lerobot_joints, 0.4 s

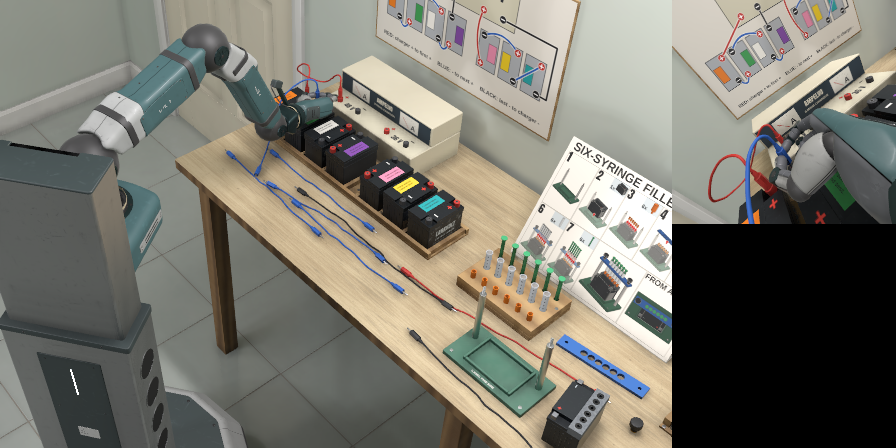R joints 25 68 86 -49 83, 760 -279 897, 93 23 -29, 22 -97 -6, 1, tips 18 35 106, 20 56 107, 7 45 63. Torso joints 677. Base. Camera -1095 -720 2226, 71 15 -68, 22 -98 2
{"j1.pos": 24.6, "j2.pos": 67.7, "j3.pos": 86.1, "j4.pos": -48.7, "j5.pos": 82.8, "grip.pos": 1, "thumb_x.pos": 18.3, "thumb_y.pos": 34.9, "thumb_z.pos": 106.2, "index_x.pos": 20.1, "index_y.pos": 56.3, "index_z.pos": 107.0, "middle_x.pos": 6.7, "middle_y.pos": 45.4, "middle_z.pos": 62.7, "t1.pos": 676.8, "forward.pos": 0.0, "left.pos": 0.0, "turn_left.pos": 0.0}

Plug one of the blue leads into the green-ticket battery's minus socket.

{"j1.pos": 24.6, "j2.pos": 68.0, "j3.pos": 86.0, "j4.pos": -48.8, "j5.pos": 82.9, "grip.pos": 0, "thumb_x.pos": 19.7, "thumb_y.pos": 48.2, "thumb_z.pos": 100.1, "index_x.pos": 21.5, "index_y.pos": 43.0, "index_z.pos": 98.1, "middle_x.pos": 6.7, "middle_y.pos": 45.4, "middle_z.pos": 62.4, "t1.pos": 676.6, "forward.pos": 0.0, "left.pos": 0.0, "turn_left.pos": 0.0}
